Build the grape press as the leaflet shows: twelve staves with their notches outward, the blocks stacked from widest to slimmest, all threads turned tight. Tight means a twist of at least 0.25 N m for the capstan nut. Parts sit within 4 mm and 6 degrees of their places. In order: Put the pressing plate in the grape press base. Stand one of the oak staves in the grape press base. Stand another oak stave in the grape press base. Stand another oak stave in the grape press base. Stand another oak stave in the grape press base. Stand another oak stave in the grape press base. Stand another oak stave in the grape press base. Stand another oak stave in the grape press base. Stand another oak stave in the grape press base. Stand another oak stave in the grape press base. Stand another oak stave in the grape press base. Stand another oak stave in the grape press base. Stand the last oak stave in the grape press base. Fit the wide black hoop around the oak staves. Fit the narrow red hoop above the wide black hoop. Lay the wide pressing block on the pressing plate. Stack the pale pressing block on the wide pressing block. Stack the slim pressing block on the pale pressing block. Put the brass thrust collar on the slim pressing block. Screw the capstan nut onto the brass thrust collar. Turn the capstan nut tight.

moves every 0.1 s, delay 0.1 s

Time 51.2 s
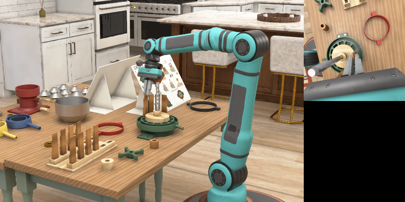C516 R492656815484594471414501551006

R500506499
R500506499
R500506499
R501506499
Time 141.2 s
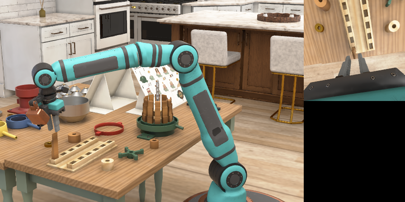C516 R402660703508598515588500453023

hold
R501502502500501500500
R501507502
R501512503
R501515502500501500500
R501513502
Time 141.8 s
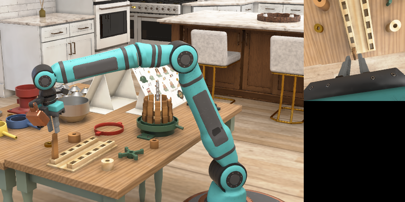C516 R402662703508598515588500452023

R501510501
hold
R501501500500500500477
hold
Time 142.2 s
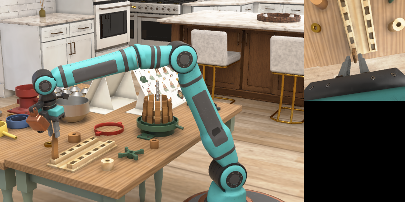C516 R402667704509598515587500451023

hold
hold
hold
hold
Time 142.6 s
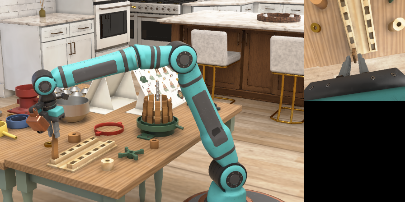C516 R402667704509598516587500451006

R501497501
R501490501
R501481500
R502468500
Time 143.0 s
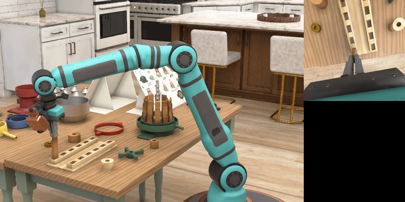C516 R402666704509598516587500451006

R503458501
R508449507500503500500
R515445514500507500500
R529449527500514501500
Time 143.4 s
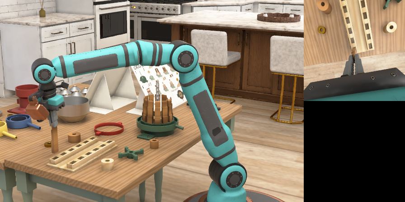C516 R402653704509598515587500451006

R542456537500520500500
R551465546500525500500
R555472550500527500500
R556476550500528500500
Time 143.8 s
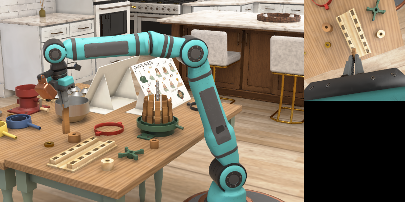C516 R415638716512599513574500433006

R557477550500528500500
R557477551500528499500
R557477551501528500500
R556477551501528500500
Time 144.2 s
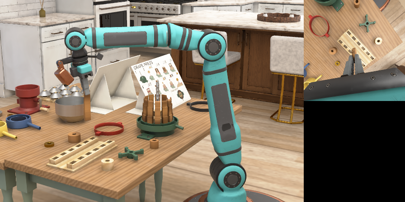C516 R434630734515599508547500412006

R556477551501528500500
R556477551500528499500
R556477551500528499500
R556477551501528500500
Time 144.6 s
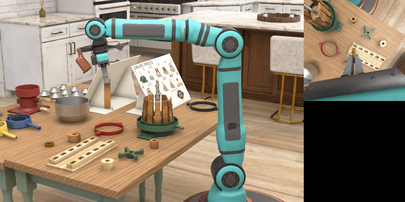C516 R456621754517599501510499401006

R556477551501528500500
R556477551501528500500
R556477551501528499500
R555478551501528499500
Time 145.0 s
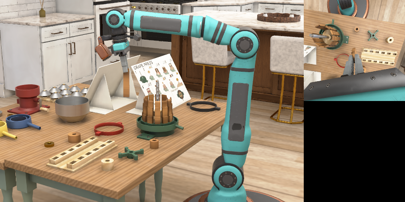C516 R473614770516599496480499402006

R555478551501528499500
R555477551501528500500
R555478550501528499500
R554481550501527499500
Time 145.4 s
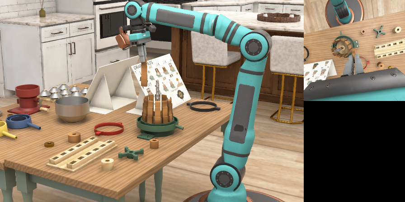C516 R495606790514598489444499417006

R553486550501527499500
R550499547501525499500
R546514543501523499500
R535535532501517499500
